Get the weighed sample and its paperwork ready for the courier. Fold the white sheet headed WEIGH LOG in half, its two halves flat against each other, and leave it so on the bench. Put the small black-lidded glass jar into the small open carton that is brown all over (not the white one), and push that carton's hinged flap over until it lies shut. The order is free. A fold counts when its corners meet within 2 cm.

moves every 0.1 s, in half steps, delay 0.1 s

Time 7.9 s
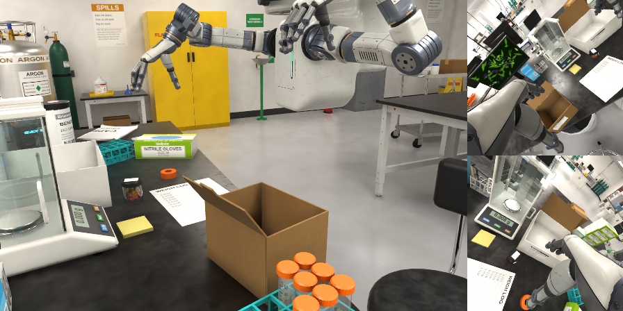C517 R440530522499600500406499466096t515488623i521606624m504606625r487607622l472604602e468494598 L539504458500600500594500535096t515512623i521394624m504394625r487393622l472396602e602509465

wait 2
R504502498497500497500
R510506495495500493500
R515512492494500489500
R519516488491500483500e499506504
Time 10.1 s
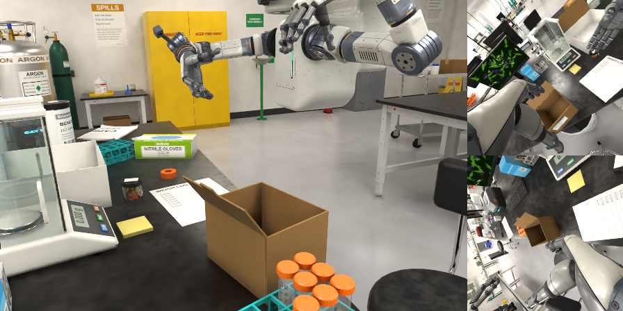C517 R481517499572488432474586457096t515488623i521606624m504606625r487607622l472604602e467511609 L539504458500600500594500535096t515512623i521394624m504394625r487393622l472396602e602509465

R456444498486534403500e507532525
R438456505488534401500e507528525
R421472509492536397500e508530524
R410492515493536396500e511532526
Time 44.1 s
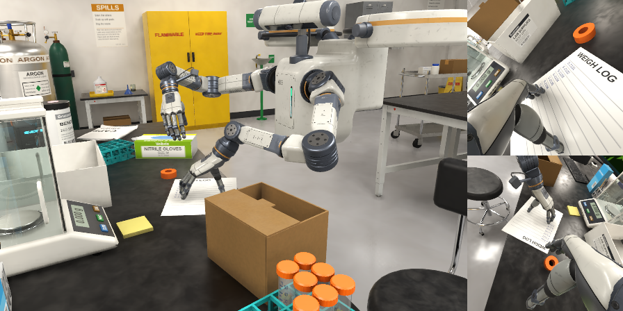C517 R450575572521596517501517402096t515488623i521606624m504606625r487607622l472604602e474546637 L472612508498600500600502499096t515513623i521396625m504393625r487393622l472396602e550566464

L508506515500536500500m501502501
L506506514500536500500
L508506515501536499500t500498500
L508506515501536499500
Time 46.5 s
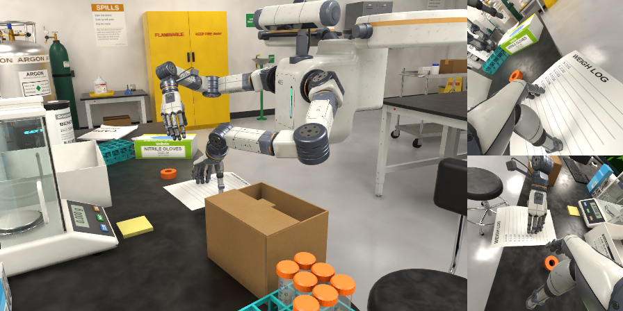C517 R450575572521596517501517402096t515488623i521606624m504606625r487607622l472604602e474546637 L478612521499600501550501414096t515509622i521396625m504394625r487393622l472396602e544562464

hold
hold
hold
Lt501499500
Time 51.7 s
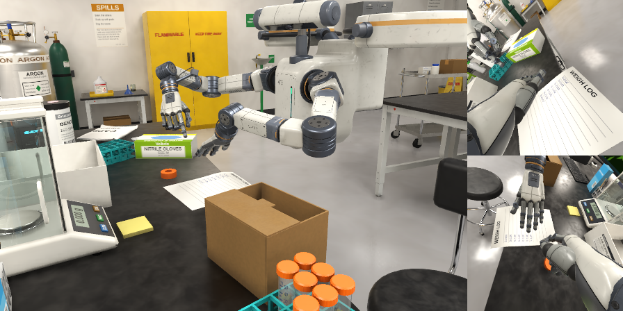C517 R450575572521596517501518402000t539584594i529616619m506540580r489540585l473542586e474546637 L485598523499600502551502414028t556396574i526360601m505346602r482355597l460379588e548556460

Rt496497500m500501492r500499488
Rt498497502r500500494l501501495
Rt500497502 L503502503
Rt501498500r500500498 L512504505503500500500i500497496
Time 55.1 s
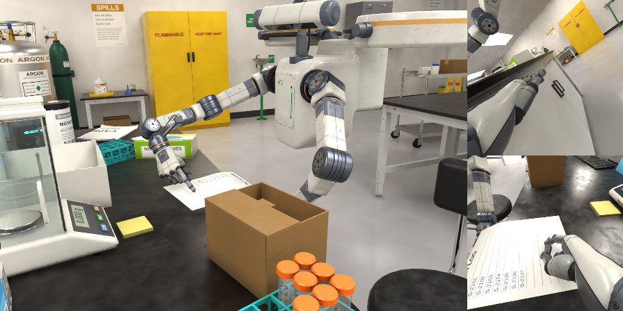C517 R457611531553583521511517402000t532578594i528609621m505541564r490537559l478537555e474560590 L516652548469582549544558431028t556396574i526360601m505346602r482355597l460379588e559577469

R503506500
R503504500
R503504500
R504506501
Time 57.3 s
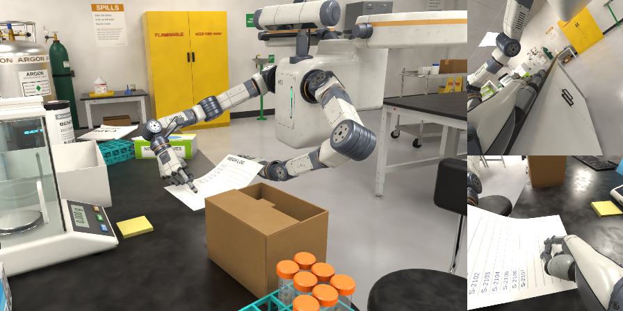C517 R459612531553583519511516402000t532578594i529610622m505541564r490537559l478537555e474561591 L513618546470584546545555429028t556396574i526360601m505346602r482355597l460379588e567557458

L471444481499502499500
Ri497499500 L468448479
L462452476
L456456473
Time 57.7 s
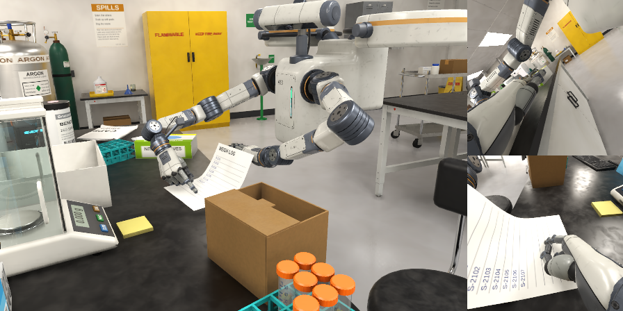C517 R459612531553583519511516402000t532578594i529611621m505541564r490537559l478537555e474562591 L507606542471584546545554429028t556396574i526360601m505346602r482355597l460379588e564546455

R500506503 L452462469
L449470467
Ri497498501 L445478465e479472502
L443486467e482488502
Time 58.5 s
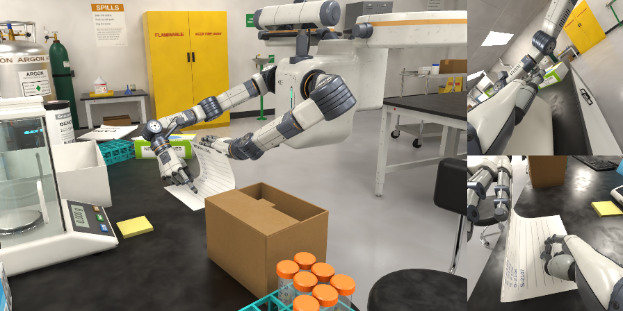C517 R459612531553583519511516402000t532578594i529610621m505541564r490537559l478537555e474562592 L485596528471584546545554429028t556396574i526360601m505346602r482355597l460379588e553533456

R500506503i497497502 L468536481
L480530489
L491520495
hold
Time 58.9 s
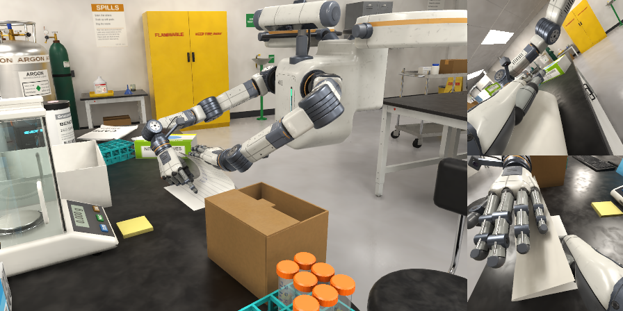C517 R459612531553583519511515402000t532578594i529610621m505541564r490537559l478537555e474562592 L478603524471584546545554429028t556396574i526360601m505346602r482355597l460379588e547538457

Ri497498501
hold
hold
R497502500504502504500
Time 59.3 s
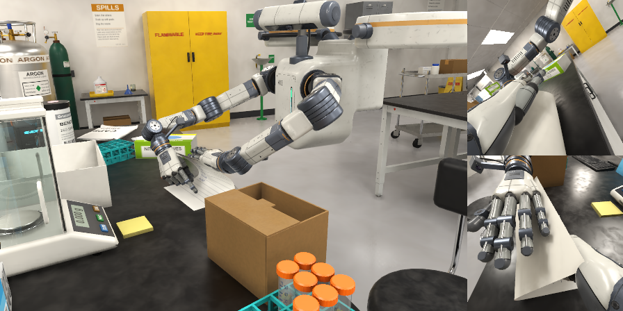C517 R459612531553583519511515402000t532578594i529610622m505541564r490537559l478537555e474562592 L478604524471584546545554429028t556396574i526360601m505346602r482355597l460379588e547539457

R493498499506504505500i497498500
R480492495506506511500
R466488490504510517500i498499500
R450488486502512524500
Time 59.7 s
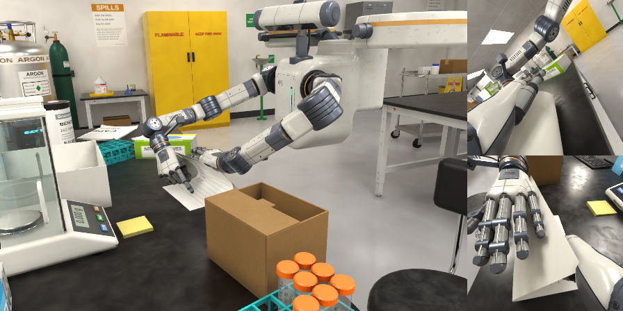C517 R456611530549585519507518402000t532578594i526608622m505541564r490537559l478537555e473561592 L478604523471584546545554429028t556396574i526360601m505346602r482355597l460379588e547539457

R439488484498514528500i502501500 L499502499
R433488484498514531500i503501499 L497508497499500499500
R430486493498514531500 L494516495497500497500
R434480515494506527500i501501500 L491528492493498496500
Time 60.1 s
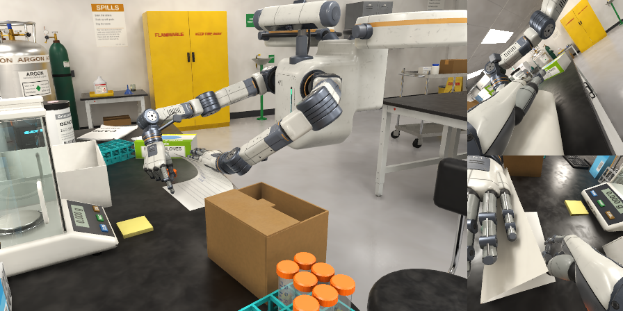C517 R442608527532594515493518402000t532578594i528609621m505541564r490537559l478537555e472557591 L477605523472584545545553429028t556396574i526360601m505346602r482355597l460379588e546539458

R438472544491496522500 L490538491491498495500
R447468563492490517500 L491544492493500496500
R457466570492486514500e488484557 L494542495496500499500
R466470566493486510500 L496534496
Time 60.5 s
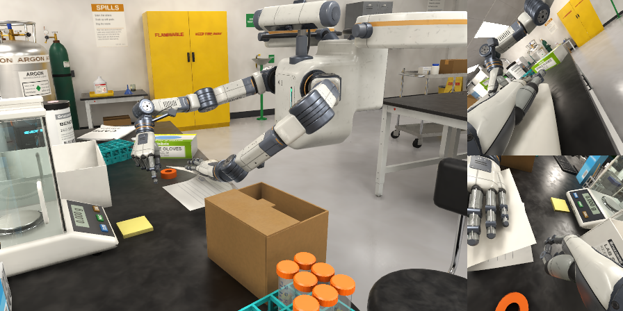C517 R429602537516598510494511401000t532578594i529610622m505541564r490537559l478537555e470554598 L476614521474588541547548426028t556396574i526360601m505346602r482355597l460379588e543541459

R474476552496490507500 L497524497499500499500
R483486536496494504500 L499514499
R489490520497496503500
R496496510
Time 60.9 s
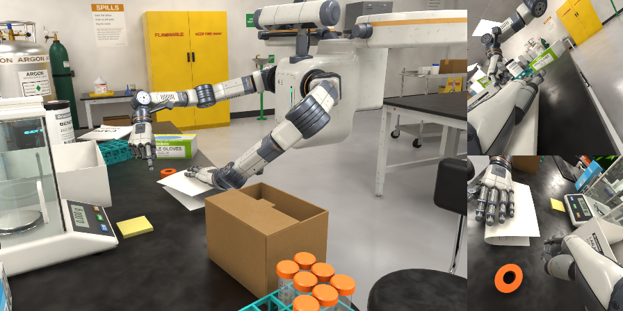C517 R423597547510599507500507400000t532578594i529610622m505541564r490537559l478537555e468551606 L475618520475588540547547426028t556396574i526360601m505346602r482355597l460379588e541544460

hold
hold
hold
L504500501
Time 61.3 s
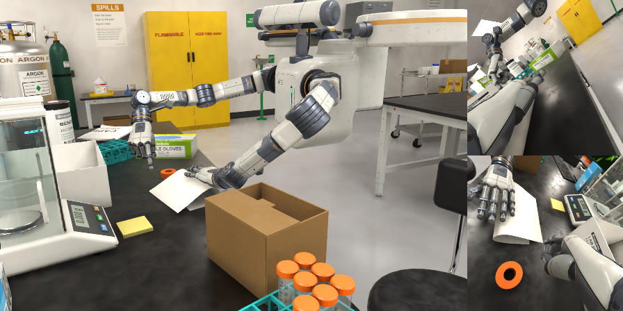C517 R423597548510599507500507400000t532578594i529610622m505541564r490537559l478537555e468551607 L475618520475588540547547426028t556396574i526360601m505346602r482355597l460379588e541544460

R500500500 L507500504
L513502509500504500500
L517504511
L520504513500504500500
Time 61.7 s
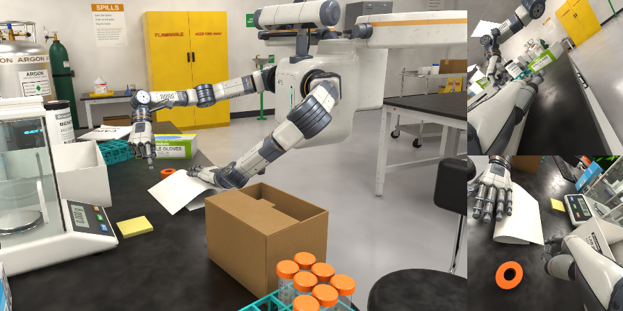C517 R423597548510599507500507400000t532578594i529610622m505541564r490537559l478537555e468551607 L477618522475588540546547425028t556396574i526360601m505346602r482355597l460379588e541544460

L522504515500506500500
L520504513500506500500
L522504512500506500500
L516502509
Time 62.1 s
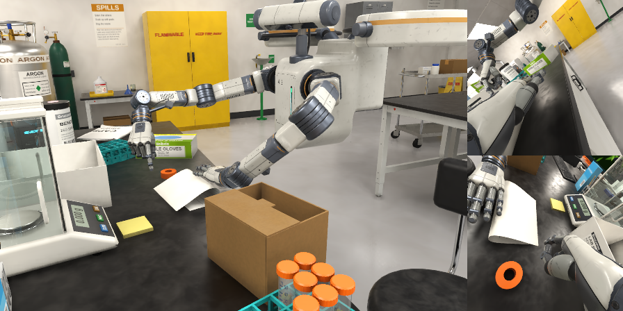C517 R423597548510599507500507400000t532578594i529610622m505541564r490537559l478537555e468551607 L482619525477588541543547423028t556396574i526360601m505346602r482355597l460379588e543545459

L509502505
L503502503
hold
hold
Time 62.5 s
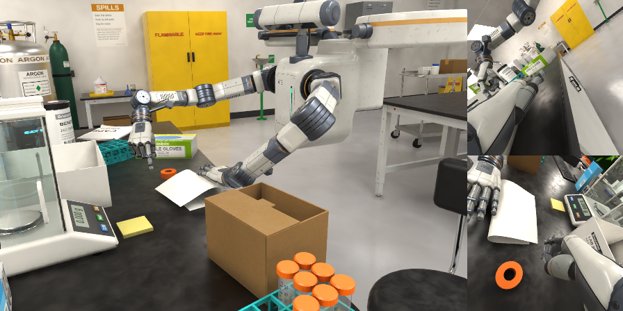C517 R423597548510599507500507400000t532578594i529610622m505541564r490537559l478537555e468551607 L484620526477588541542547423028t556396574i526360601m505346602r482355597l460379588e543545459

L500490500
L499482499
L490476488
L481476477
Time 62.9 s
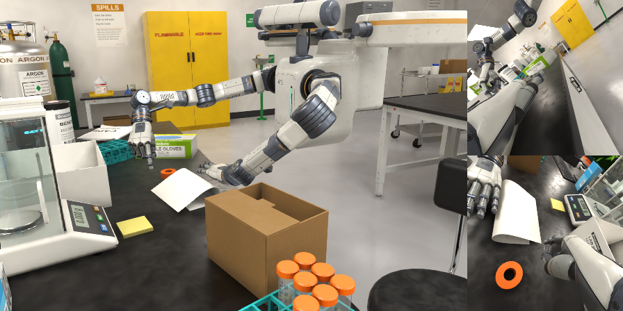C517 R423597548510599507500507400000t532578594i529610622m505541564r490537559l478537555e468551607 L483616525477588541543547423028t556396574i526360601m505346602r482355597l460379588e544543459

L469484463501496501500
L460496455504494501500
L459502454e490512505
L463504458501496501500e486512506
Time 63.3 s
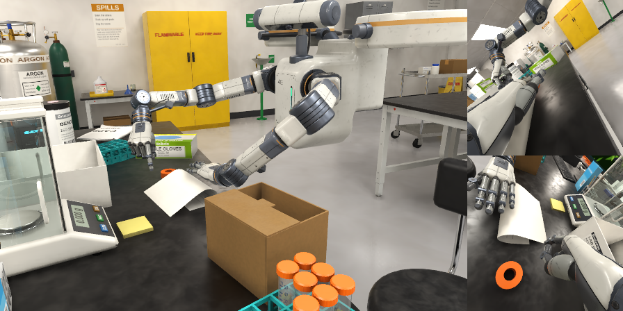C517 R423597548510599507500507400000t532578594i529610622m505541564r490537559l478537555e468551607 L476614517475587542544549425028t556396574i526360601m505346602r482355597l460379588e543541459

L473502467e490508505
L481500480501498501500
R500502500 L490502491
L497500497
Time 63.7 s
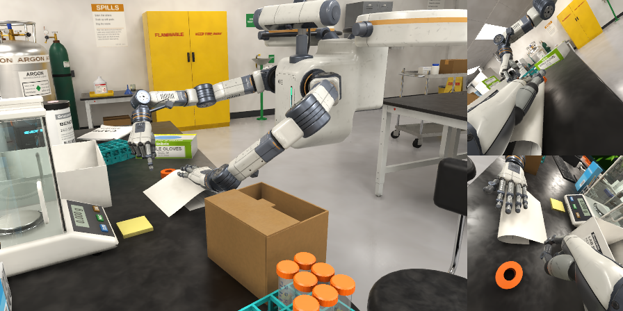C517 R423597548510599507500507400000t532578594i529610622m505541564r490537559l478537555e468551607 L471615511474587543545550426028t556396574i526360601m505346602r482355597l460379588e541543460

hold
hold
L497500497
L491502495
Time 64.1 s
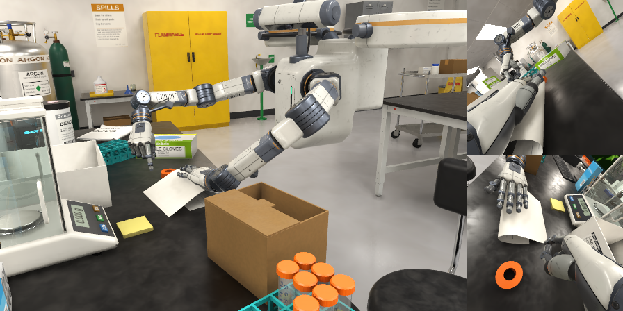C517 R423597548510599507500507400000t532578594i529610622m505541564r490537559l478537555e468551607 L471615511474587543545550426028t556396574i526360601m505346602r482355597l460379588e540544460

L483502489
L477504484500498500500
L477510484
L481518485
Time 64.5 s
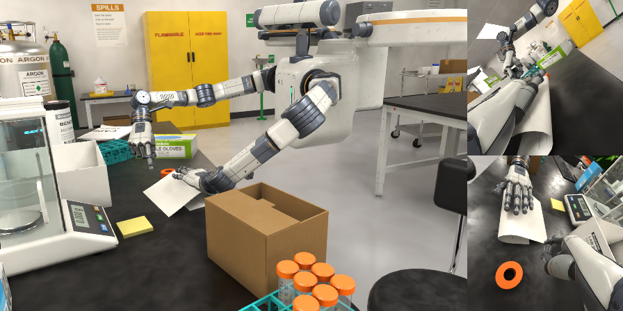C517 R423597548510599507500507400000t532578594i529610622m505541564r490537559l478537555e468551607 L467615508474587543546550426028t556396574i526360601m505346602r482355597l460379588e538544461

L494520495
L509520505
L518516513
L522512515
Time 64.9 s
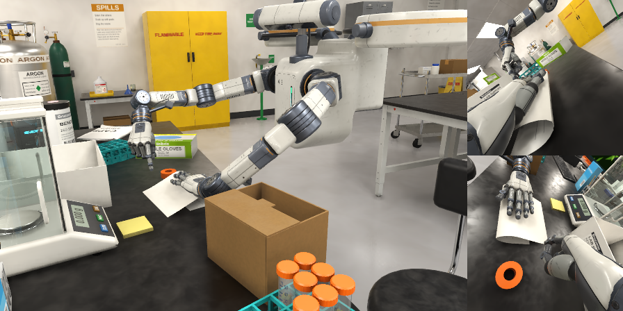C517 R423597548510599507500507400000t532578594i529610622m505541564r490537559l478537555e468551607 L467620508474587543546550426028t556396574i526360601m505346602r482355597l460379588e537548463

L523508513
L525506515
L525504515
L525504515
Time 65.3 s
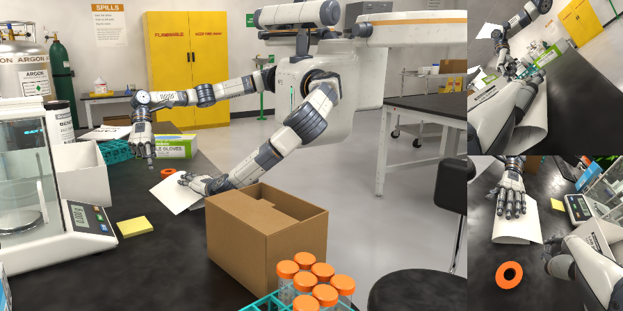C517 R423597548510599507500507400000t532578594i529610622m505541564r490537559l478537555e468551607 L472621511474587543546550426028t556396574i526360601m505346602r482355597l460379588e539548461

L523504513
L523506513
L522506515
L519506512
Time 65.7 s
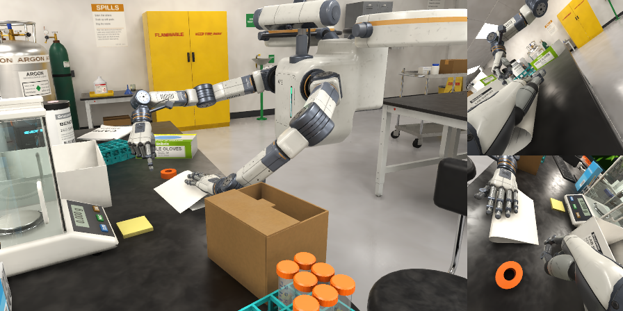C517 R423597548510599507500507400000t532578594i529610622m505541564r490537559l478537555e468551607 L477622514474587543546550426028t556396574i526360601m505346602r482355597l460379588e543548460

L516504509
L510504507
hold
hold
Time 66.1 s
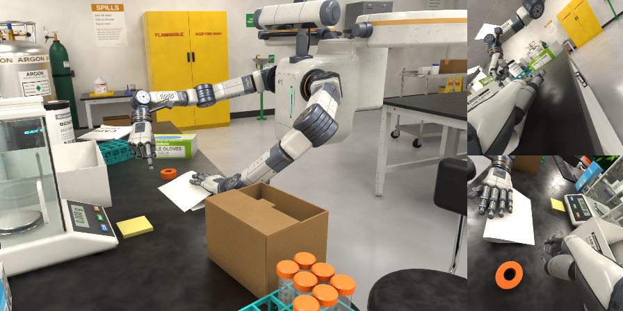C517 R423597548510599507500507400000t532578594i529610622m505541564r490537559l478537555e468551607 L479623516474587543546550426028t556396574i526360601m505346602r482355597l460379588e545549459

hold
L503502500
L506504503
L509506505499500499500
L510508507
L510510507
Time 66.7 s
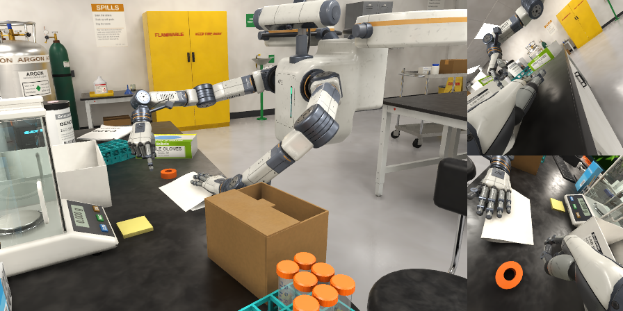C517 R423597548510599507500507400000t532578594i529610622m505541564r490537559l478537555e468551607 L481624516474587542546550426028t556396574i526360601m505346602r482355597l460379588e546550459

L510510507497500500500
L509510505
L507512504
L506510503
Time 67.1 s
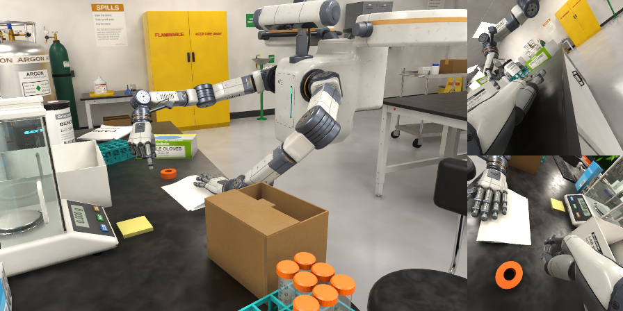C517 R423597548510599507500507400000t532578594i529610622m505541564r490537559l478537555e468551607 L483627518474588541546548426028t556396574i526360601m505346602r482355597l460379588e547551459

L503506503
L503504503
hold
L500500500
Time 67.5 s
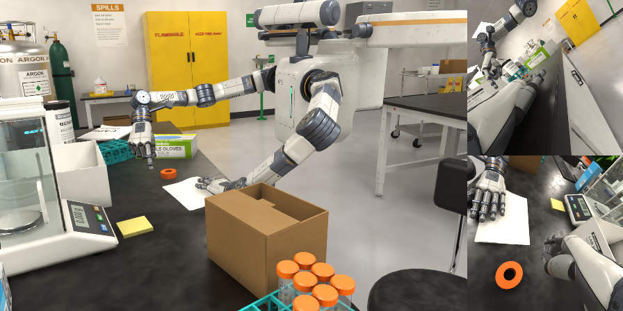C517 R423597548510599507500507400000t532578594i529610622m505541564r490537559l478537555e468551607 L484628518474588541546548425028t556396574i526360601m505346602r482355597l460379588e547552459

hold
hold
L500496500
L500492500
L500486500
